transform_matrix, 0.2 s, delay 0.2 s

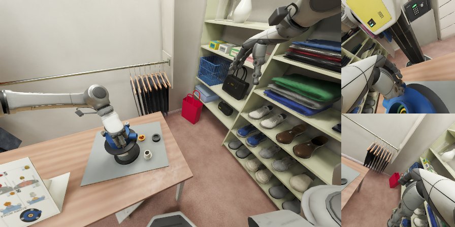R 499 -324 527, 0 0 -100, 100 0 0, 104, tips 9 -10 133, 25 112 135, 7 113 135, -11 113 131. L 477 191 229, 0 0 -100, 81 58 0, 24, tips 15 -30 134, 25 -71 136, 7 -71 135, -11 -43 71. Base. Camera 138 -12 700, 73 -10 -68, -13 -99 0
right matrix: 0.000 1.000 -0.002 0.499 1.000 0.000 0.001 -0.324 0.001 -0.002 -1.000 0.527; gripper: 0.104; thumb: 0.009 -0.010 0.133; index: 0.025 0.112 0.135; middle: 0.007 0.113 0.135; ring: -0.011 0.113 0.131
left matrix: -0.580 0.815 0.000 0.477 0.815 0.580 -0.003 0.191 -0.003 -0.002 -1.000 0.229; gripper: 0.024; thumb: 0.015 -0.030 0.134; index: 0.025 -0.071 0.136; middle: 0.007 -0.071 0.135; ring: -0.011 -0.043 0.071
base: 0.000 0.000 0.000

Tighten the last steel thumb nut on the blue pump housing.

right matrix: 0.000 1.000 -0.001 0.499 1.000 0.000 0.001 -0.323 0.001 -0.001 -1.000 0.527
left matrix: -0.199 0.980 0.008 0.477 0.980 0.199 0.001 0.191 -0.001 0.008 -1.000 0.228; gripper: 0.012; thumb: 0.016 -0.038 0.133; index: 0.025 -0.063 0.135; middle: 0.007 -0.065 0.135
